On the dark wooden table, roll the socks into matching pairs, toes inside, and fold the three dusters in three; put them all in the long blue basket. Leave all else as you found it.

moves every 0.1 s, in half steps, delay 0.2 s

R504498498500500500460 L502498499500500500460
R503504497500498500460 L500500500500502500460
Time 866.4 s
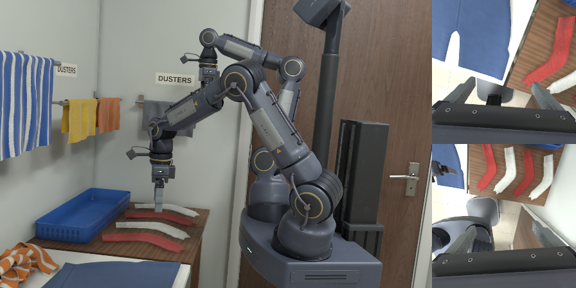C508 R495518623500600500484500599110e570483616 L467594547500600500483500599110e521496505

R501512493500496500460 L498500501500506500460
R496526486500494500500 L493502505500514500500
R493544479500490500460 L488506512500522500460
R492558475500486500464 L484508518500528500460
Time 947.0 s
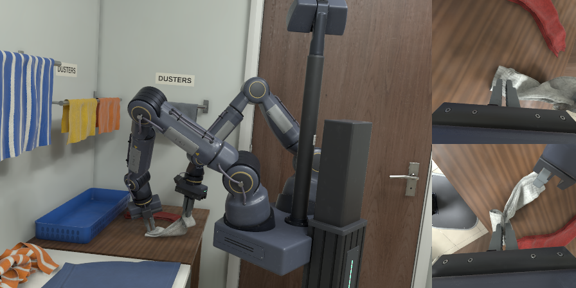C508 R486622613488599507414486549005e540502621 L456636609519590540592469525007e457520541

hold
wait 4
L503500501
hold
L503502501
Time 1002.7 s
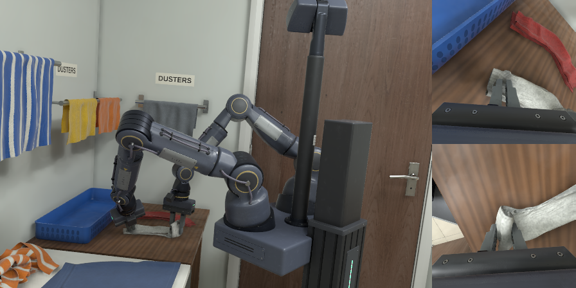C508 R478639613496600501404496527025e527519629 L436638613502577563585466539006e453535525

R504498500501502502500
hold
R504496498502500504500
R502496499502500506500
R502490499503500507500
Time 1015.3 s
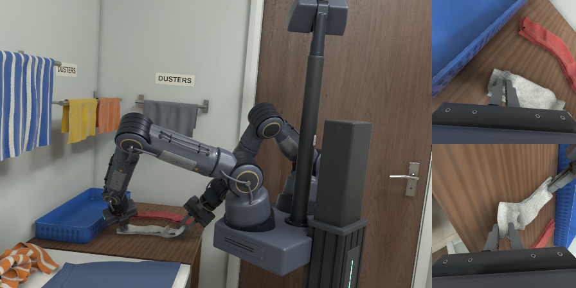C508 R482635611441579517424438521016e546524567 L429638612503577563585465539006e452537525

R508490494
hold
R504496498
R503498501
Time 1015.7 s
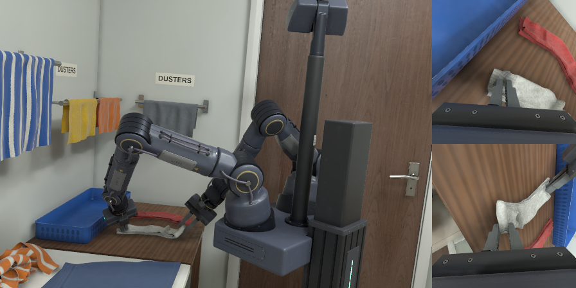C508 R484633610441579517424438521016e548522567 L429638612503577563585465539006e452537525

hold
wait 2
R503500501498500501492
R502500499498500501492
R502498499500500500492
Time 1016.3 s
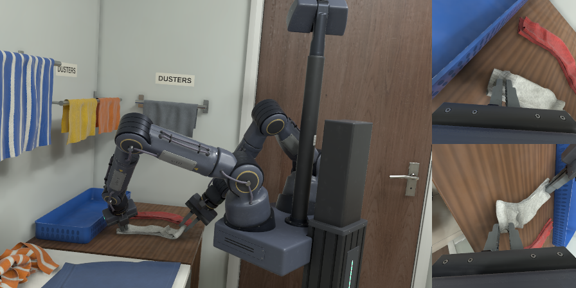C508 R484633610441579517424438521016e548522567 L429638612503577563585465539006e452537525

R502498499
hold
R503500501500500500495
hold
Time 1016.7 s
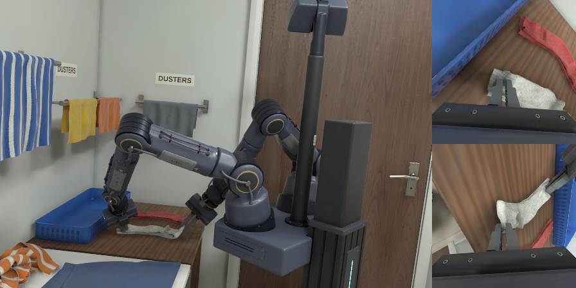C508 R484633610441579517424438522007e548522567 L429638612503577563585465539006e452537525

hold
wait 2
R500498500498500496500
R501498502495500489500
R499498503494500481500
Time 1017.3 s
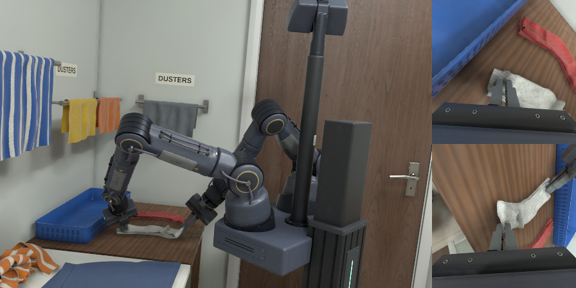C508 R484633610441579517424438522003e548521568 L429638612503577563585465539006e452537525

R499498503491500473500 L500504500
R499498503489500470500
R498494505488500468500
R498494505489500470500
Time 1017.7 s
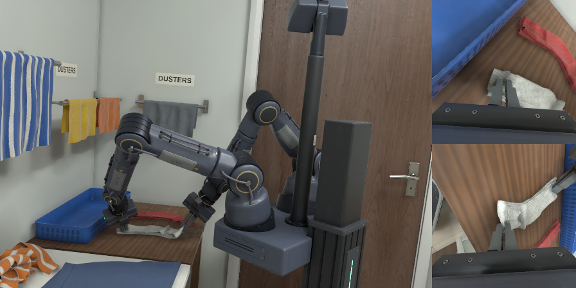C508 R483633610453587513416451525003e541510589 L429638612502577563585465539006e452537525

R498494505489500470500
R498498505491498469500
R496498506490498467500
R496500506490500467500
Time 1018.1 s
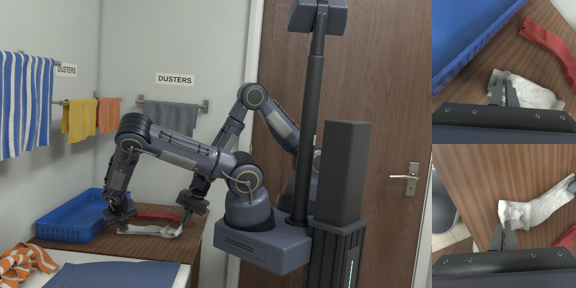C508 R483632611473596506408472527003e535508619 L429638612502577563585465539006e452537525

R498500505491502469500
R498500505491500469500
R496498506490500467500
R494500507490500467500
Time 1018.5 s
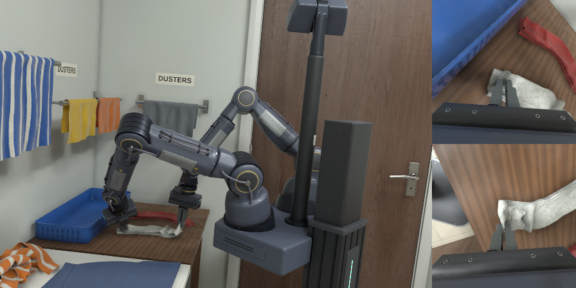C508 R481632612495600500404495528003e531515633 L429638612502577563585465539006e452537525

R492502508491500469500
R493504509491500469500
R493504509490500467500
R493506509492500466500
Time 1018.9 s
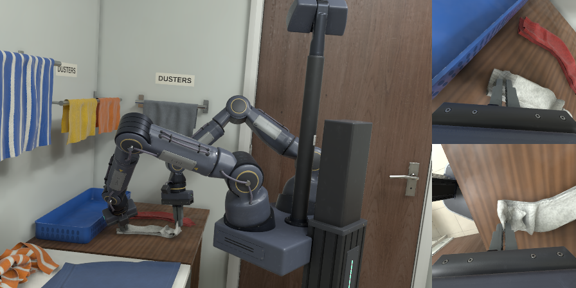C508 R479632614518598493406519527003e525526639 L429638612502577563585465539006e452537525

R492506508493500468500
R493506505491500469500
R496506506492500471500
R498506505493500475500
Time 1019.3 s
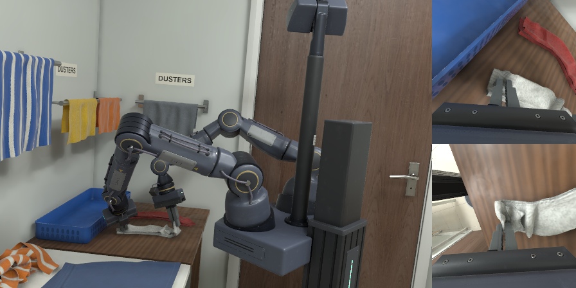C508 R477633615539591487413541526003e519541638 L429638612502577563585465539006e452537525

R499504503496500484500
R501502502497500493500
hold
hold
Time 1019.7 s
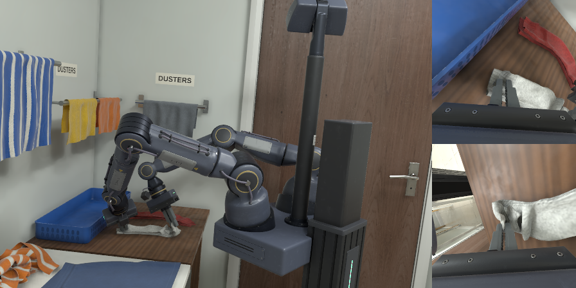C508 R476635616552584483420555524003e516551636 L429638612502577563585465539006e452537525

hold
R502498499502500499517
hold
R501498502499500498500
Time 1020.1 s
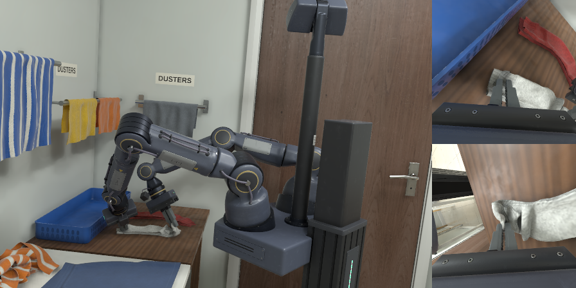C508 R476635616553583483420555523003e516552636 L429638612502577563585465539006e452537525

R501500502498500496500
R501500502
R500500500498498496500
hold
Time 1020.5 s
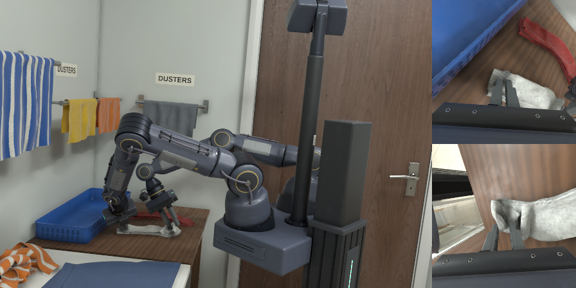C508 R476635616554582483421557523020e515554635 L429638612502577563585465539006e452537525

R503500501499500498500
R503498501
hold
hold
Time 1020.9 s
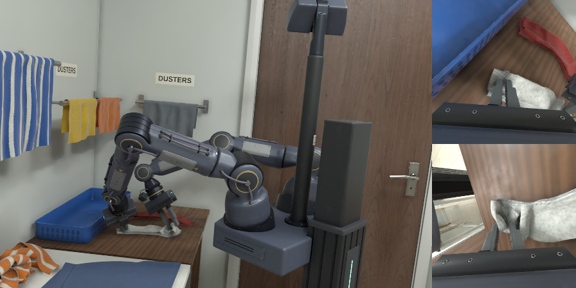C508 R476635617556581482422559522020e515556634 L429638612502577563585465539006e452537525

hold
R502498504
R502498510
R503496516
R503496523
R502492525501500502500
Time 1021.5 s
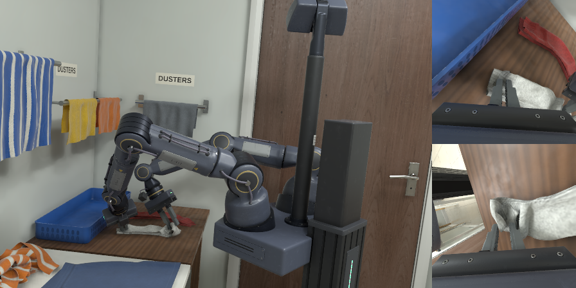C508 R476635618556581482422559522020e515557635 L429638612502577563585465539006e452537525

R502490525502500506500
R504484520503500512500
R504482514506500519500
R506476508507500525500
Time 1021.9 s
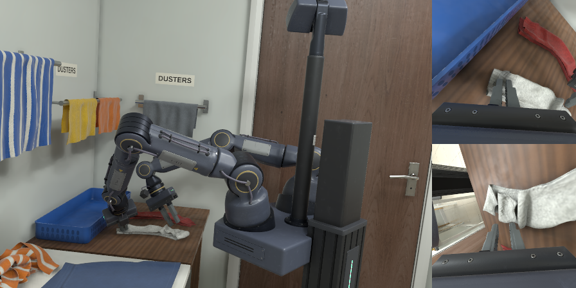C508 R476633623554583483421556523020e516555637 L429638612502577563585465539006e452537525

R506474504508500529500
R507478501507500525500
R504482500506500519500
hold
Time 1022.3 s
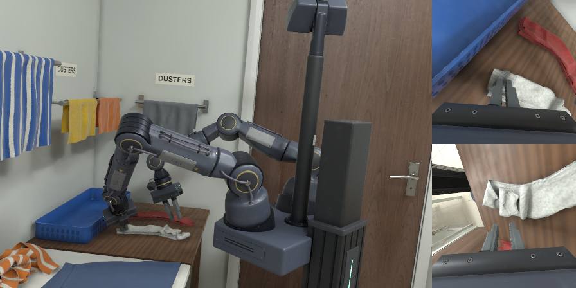C508 R476629624539591487412541525020e520538642 L429638612502577563585465539006e452537525

hold
hold
hold
R506498493502504504505 L501502497498498501528
R508500488503508507500 L501496497
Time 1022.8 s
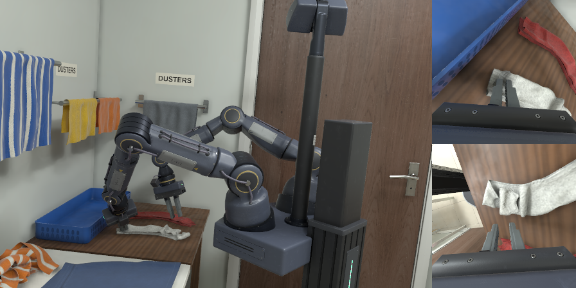C508 R477627624533594489410535526020e523532643 L429638612502577563585465539006e452537525

R512502477505516513500 L500488496
R514504468507524517500 L501480493
R518502460510528519500 L502472490
R518504460510528519500 L506470489501502502500
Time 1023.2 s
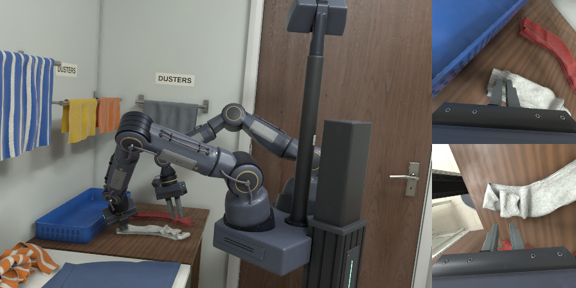C508 R478628621527596490410529534025e526526642 L429637612502578563585466540020e453535525

R518506462508526518500 L511468480498508505500
R519508468507524517500 L522466469495514509500
R519510472508520514500 L533464455493522514500
R518512477510516513500 L541464443494528518500
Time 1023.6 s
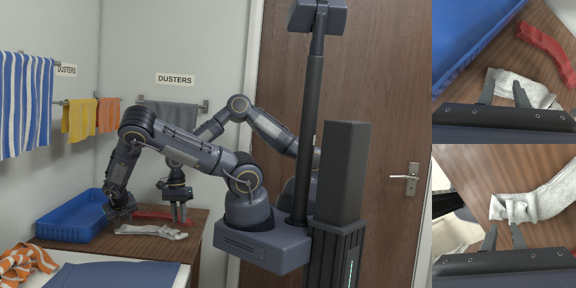C508 R481629613512599492416514552025e529517636 L430631608502578562587468538034e456529522

R519512479509512511500 L545464437493530520500
R518512481507512510500 L546464439492530521500
R514514487506510508500 L548470449493532518500
R509516492504506505500 L550478459494532518500
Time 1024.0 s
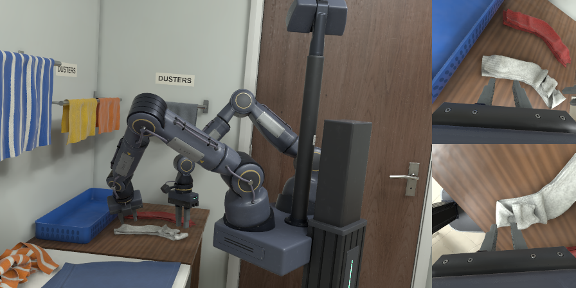C508 R484632608503600498422504562025e531513628 L438624597503581558596481521034e465519514

R507518495503504503500 L550486465495530519500
R504516498501502502500 L546490476495528519500
R502512499 L537494484497522514500
R500508500 L522496491499514509500
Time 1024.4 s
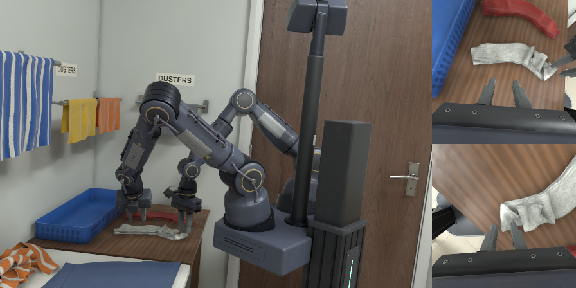C508 R486635606500600501425499566025e530514624 L447620588504584554600495501034e473513510

R502504499 L511498495
hold
L504498500
hold
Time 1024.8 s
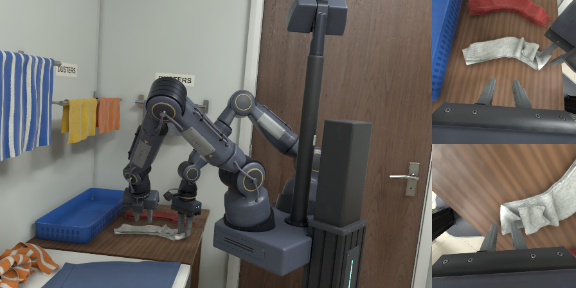C508 R486637606499600500425499566025e529515624 L451619587504585553600501492034e474512509

hold
R503506501
R503514501
R503512501499500498500
hold
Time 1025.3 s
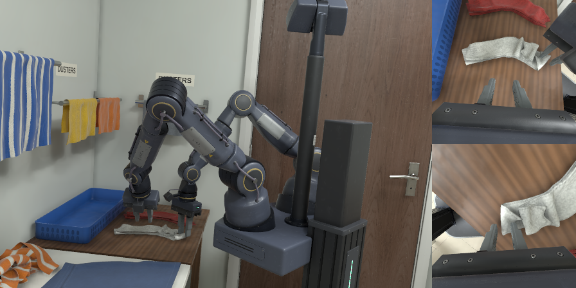C508 R486638606499600500424499566025e529515624 L451619587504585553600500492034e475512509

hold
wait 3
R503502501
R503504501
R503506501
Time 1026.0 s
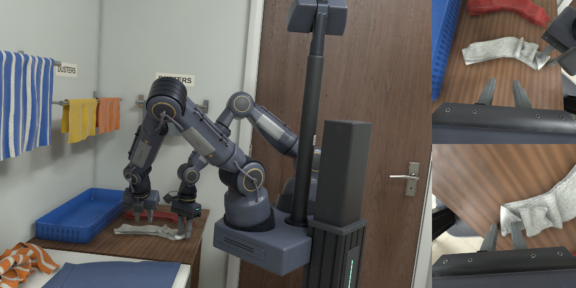C508 R486639606500600500424500566025e528517624 L451619587504585553600500492034e475512509

R500504500
R500504500
R502504499
hold
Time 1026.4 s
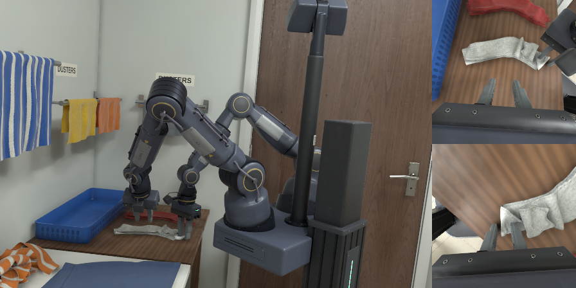C508 R486640606500600500424500566025e528517624 L451619587504585553600500492034e475512509

hold
R501504502500500500475
R500504504
R497502508
R493502509
R496504506
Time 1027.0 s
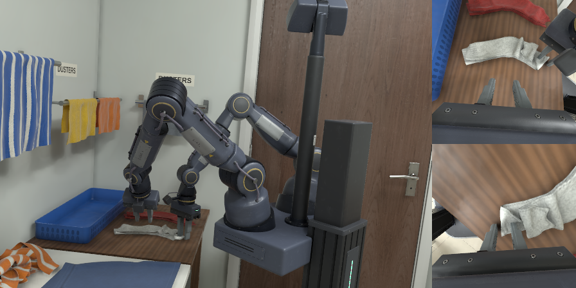C508 R485640607500600500425500566025e527518624 L451619587504585553600500492034e474512509

R500504504
hold
hold
hold
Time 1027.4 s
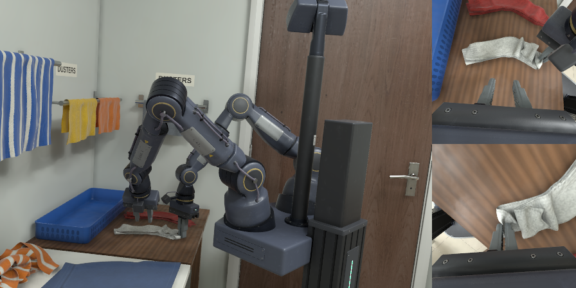C508 R484640608500600500424500566003e527518625 L451619587504585553600500492034e474512509

hold
R503496501
R501490502502500499500
R498482501505500496500
R496474502505498496500
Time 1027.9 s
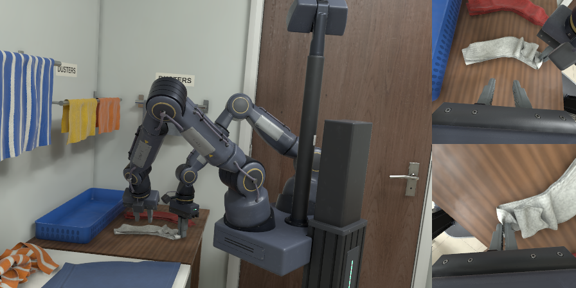C508 R484640608501600500424500565003e527518625 L451619587504585553600500492034e474512509

R494470502503494492500
R491472504502490490500
R487474505503488488500
R488476507503488486500
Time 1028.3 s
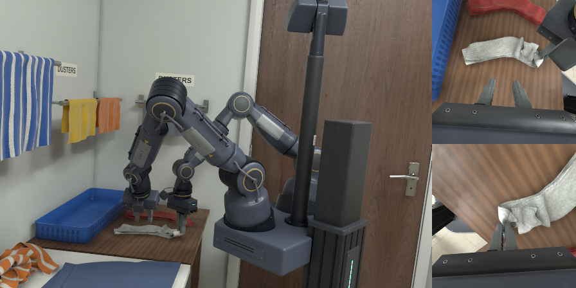C508 R482634609506600503422503563003e528517625 L451619587504585553600500492034e475512509

R486476508503486486500
R483480507501484487500
R482482508501482487500
R481484510501484487500
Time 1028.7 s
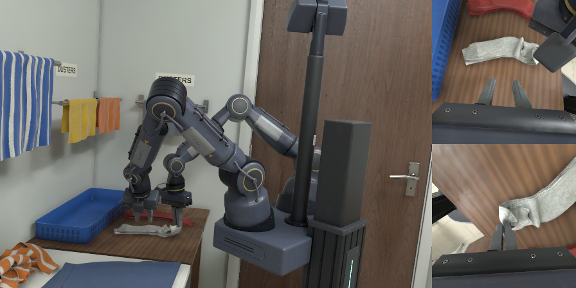C508 R479630610515599506417509555003e526520626 L451619587504585553600500492034e475512509

R480488509499484487500
R480490509497482488500
R483492507498486490500
R487494505498490494500
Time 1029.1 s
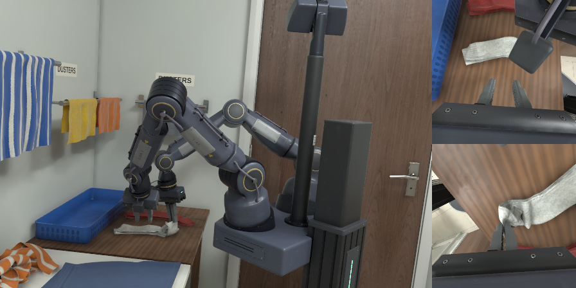C508 R475628612522597507413517546003e524524626 L451619587504585553600500492034e475512509

R494496502
hold
hold
hold
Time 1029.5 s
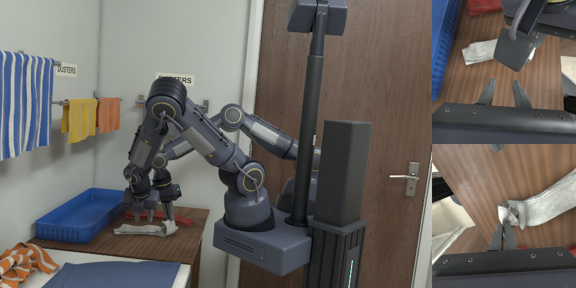C508 R472627613525596507411521540003e522529627 L451619587504585553600500492034e475512509

R503502501497494499500
R503506503496488500500
R503512503493480499500
R503514503490476498500
R506516504488474498500
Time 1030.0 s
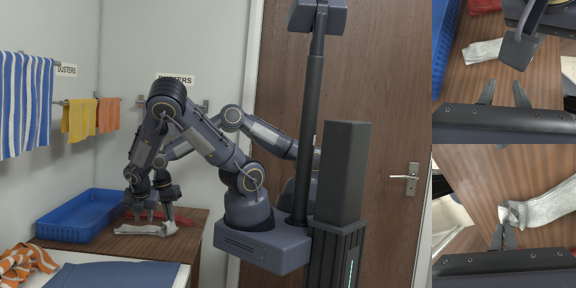C508 R472628613525596507409522535003e521529627 L451619587504585553600500492034e475512509

R506516504488474498500
R508518503488476498500
R508520503488478497500
R510516502488484497500
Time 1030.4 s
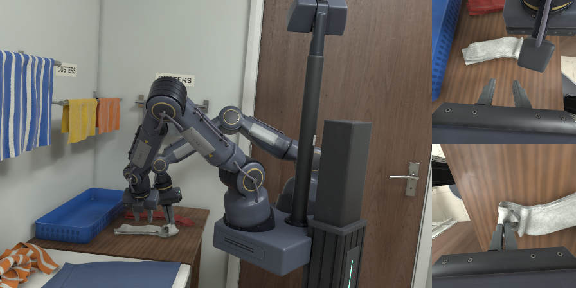C508 R473631614526596504405525516003e521531631 L451619587504585553600500492034e475512509

R508510503490488498500
R505506502
hold
hold
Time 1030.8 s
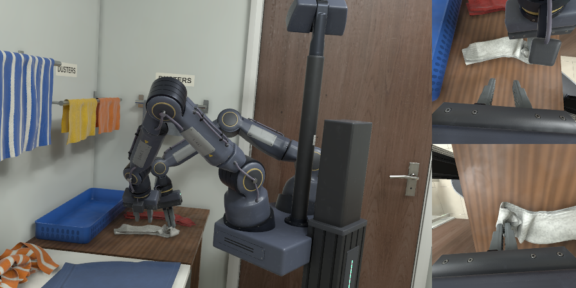C508 R474635614528596499404528503003e520535634 L451619587504585553600500492034e475512508

hold
R500498500501500506529
R498500501499498513500
R494500501499498518500
R492502501499500518500
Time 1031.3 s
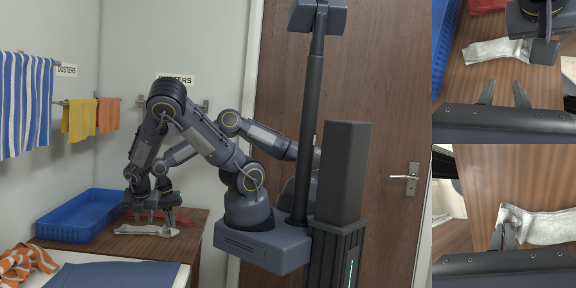C508 R474635614527596499404527504003e520534634 L451619587504585553600500492034e475512508

R489500500501500517500
R492496501500500515500
R494488501500504511500
R498480501501510508500
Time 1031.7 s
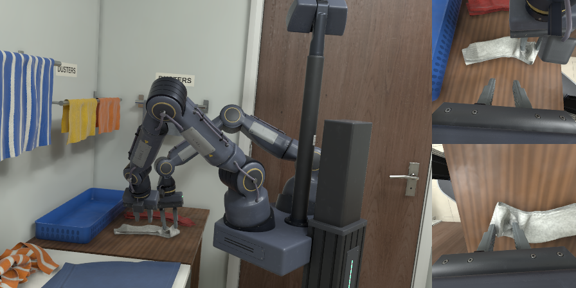C508 R472635614515599499401515503032e522530636 L451619587504585553600500492034e475512508

R509474496502518510500
R522474495501524513500
R528482495501524513500
R528492495502520510500
